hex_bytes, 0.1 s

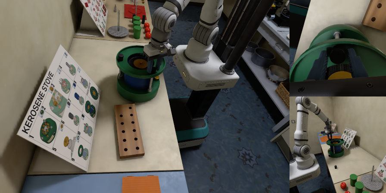R 106 517 646, -1 100 0, -84 -1 -54, 35. Base. Camera 722, 9 73 67, 99 -13 0

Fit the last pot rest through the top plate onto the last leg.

80080179A800800800AE6800800800
